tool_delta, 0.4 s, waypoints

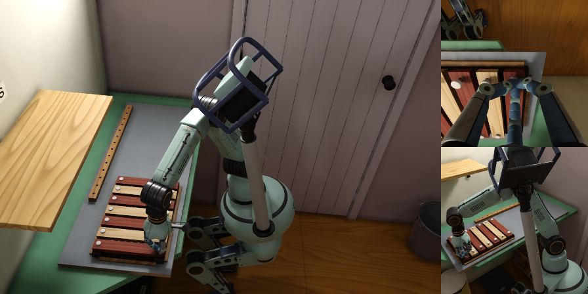R -129 1189 854, 0 100 0, -56 0 -83, 0, tips 0 -5 146, 7 5 146, -6 5 147. Base. Camera 1262, 4 65 76, 100 -6 0

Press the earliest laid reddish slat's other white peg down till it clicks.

R490484483500500499506t500514493i484489490m518488488 B500500500
